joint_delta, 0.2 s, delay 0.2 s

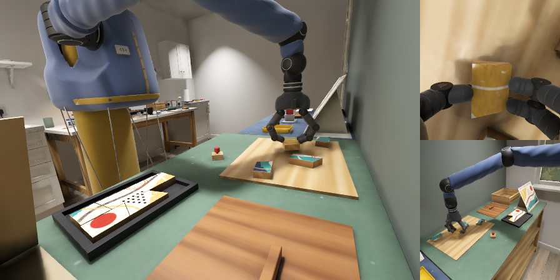R joints 92 15 -111 72 -71 7 138, 896 -42 43, 0 0 -100, 99 17 0, 42, tips 0 -33 159, 15 32 160, -15 32 160. Torso joints 732. Camera 929 -769 242, -43 87 -25, 90 42 -7

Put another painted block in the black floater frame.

R504501503502494502500485t500506498i500495499m500495499
